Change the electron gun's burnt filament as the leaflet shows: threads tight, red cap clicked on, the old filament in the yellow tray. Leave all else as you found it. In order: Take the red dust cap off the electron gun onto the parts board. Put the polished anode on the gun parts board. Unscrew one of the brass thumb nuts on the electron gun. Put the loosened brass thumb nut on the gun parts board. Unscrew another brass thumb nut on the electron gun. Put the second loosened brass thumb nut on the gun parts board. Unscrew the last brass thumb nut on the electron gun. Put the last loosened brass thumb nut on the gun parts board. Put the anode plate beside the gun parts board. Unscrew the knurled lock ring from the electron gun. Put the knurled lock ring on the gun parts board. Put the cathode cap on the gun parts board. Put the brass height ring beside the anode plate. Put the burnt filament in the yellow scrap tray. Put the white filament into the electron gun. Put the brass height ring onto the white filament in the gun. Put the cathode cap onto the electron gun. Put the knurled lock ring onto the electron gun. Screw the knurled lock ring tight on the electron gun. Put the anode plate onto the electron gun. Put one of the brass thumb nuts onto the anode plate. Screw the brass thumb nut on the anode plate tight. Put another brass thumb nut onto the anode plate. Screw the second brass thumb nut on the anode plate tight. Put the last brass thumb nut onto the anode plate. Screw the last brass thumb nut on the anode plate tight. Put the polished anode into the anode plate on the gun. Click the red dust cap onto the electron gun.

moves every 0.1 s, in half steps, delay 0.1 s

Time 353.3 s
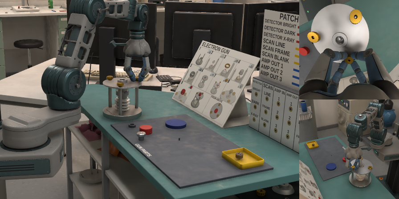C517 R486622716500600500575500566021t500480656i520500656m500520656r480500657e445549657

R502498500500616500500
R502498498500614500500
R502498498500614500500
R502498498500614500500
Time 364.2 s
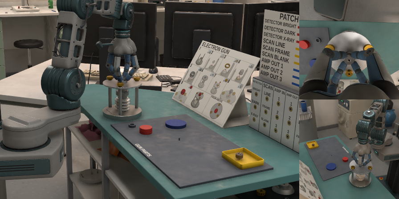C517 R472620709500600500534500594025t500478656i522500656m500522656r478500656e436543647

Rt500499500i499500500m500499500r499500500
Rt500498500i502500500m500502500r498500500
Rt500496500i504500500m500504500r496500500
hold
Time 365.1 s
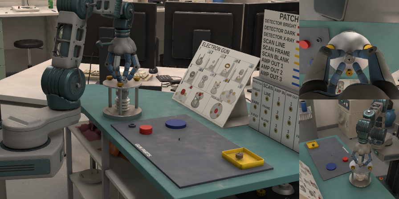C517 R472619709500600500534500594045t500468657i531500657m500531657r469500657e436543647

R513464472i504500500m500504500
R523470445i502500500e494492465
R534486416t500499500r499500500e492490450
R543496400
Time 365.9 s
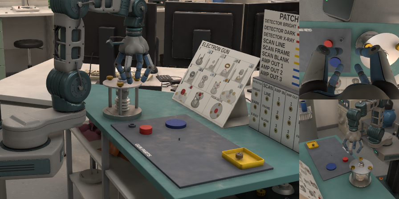C517 R485614678500600501534499594057t500462658i537500657m500538657r462500657e434541629

R536572417
R530584428
R526584437498500500500
R523574445
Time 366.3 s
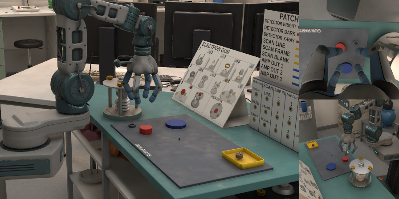C517 R493630661500600500534500594057t500462658i538500657m500538657r462500657e436540622

R520562455
R511542469
R504518487
hold
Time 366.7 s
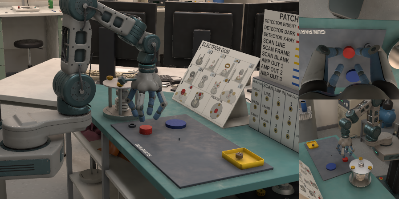C517 R496641653500600500534500594057t500462658i538500657m500538657r462500657e442541621

hold
R500520500
R502544500
R502554500
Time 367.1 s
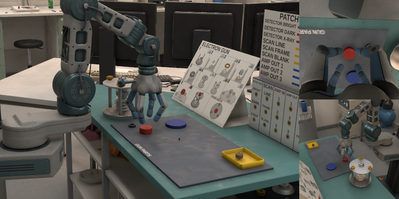C517 R496644653500600500534500594057t500462658i538500657m500538657r462500657e442541621

R500550500
R498536500
R500522500
hold
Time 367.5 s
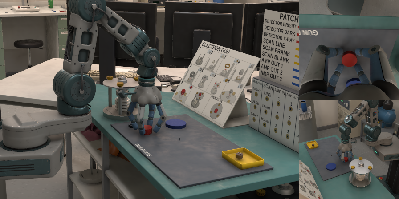C517 R496653653500600500534500594057t500462658i538500657m500538657r462500657e448542625

hold
R500500500
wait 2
Rt500512500i489500500m500489500r511500500
Rt500513500
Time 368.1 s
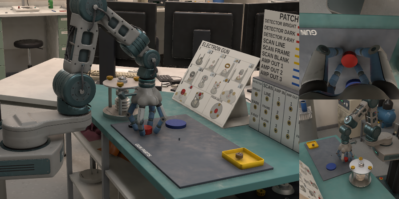C517 R496654653500600500534500594057t500462658i538500657m500538657r462500657e449542625

Ri488500500m500488500r511500500
Rt500501499i501500500m500500499r501500500
Rt500509496i489500495m500488495r511500496
Rt500516492i477500489m500477489r522500489
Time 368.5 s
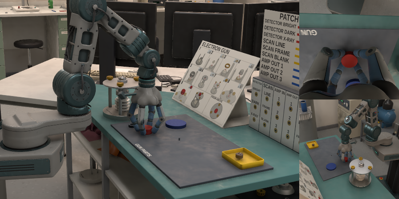C517 R496654653500600500534500594042t500470659i531500659m500531659r470500658e449542625

Rt500522490i469500484m500468484r530500484
R500496500
R500490500
R500476500
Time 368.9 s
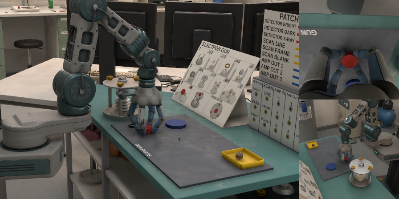C517 R496654653500600500534500594039t500472657i530500657m500530657r471500657e449542625

R500458500
R497438506
R493424517
R486414536
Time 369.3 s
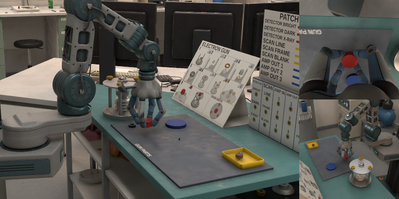C517 R496645653500600500534500594039t500472657i529500657m500530657r471500657e444541622

R477408553
R471406566
R470406572
R466420582
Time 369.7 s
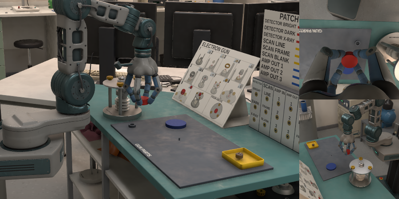C517 R492626663501600500534500594039t500472657i529500657m500530657r471500657e436540622

R462440593
R457464604
R453484612
R454496608
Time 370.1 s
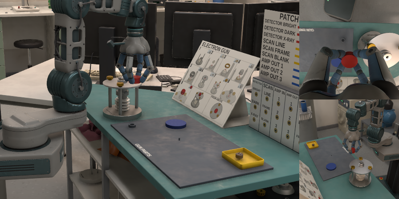C517 R484613682500600500534500594039t500472657i529500657m500530657r471500657e435541629

R457500600
R463502587
R470502570
R480500545
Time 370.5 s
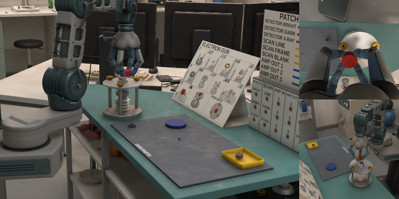C517 R475613703500600499534501594039t500472657i529500657m500530657r471500657e435542643

R491498521
hold
hold
hold
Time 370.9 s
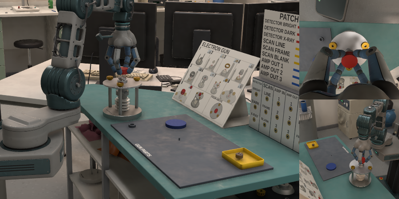C517 R472613709500600500534500594039t500472657i529500657m500530657r471500657e435543647

hold
R500510498
R500520498
R500520498
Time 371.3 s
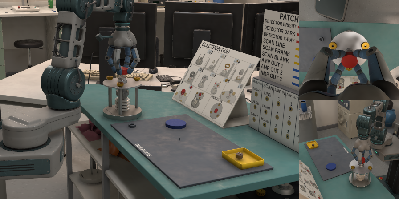C517 R472613709500600500534500594039t500472657i529500657m500530657r471500657e435543647

R500514498
R500512498
R500516500
R500516500
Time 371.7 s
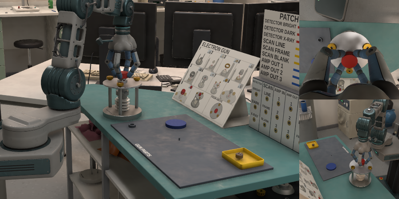C517 R472617709500600500534500594039t500472657i529500657m500530657r471500657e436543647

R500514500
R500508500
hold
hold
